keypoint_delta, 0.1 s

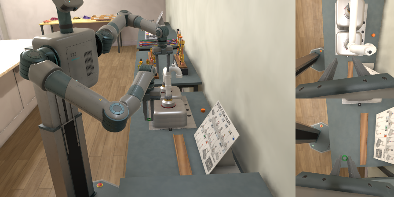R -21 675 1223, 0 100 0, 98 0 -17, 23. L 79 577 1705, 0 100 0, 98 0 18, 60. Base. Camera 984, -2 42 91, 100 4 0

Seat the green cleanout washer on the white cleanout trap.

R500500500523500495478500503 L500500500 B502503506
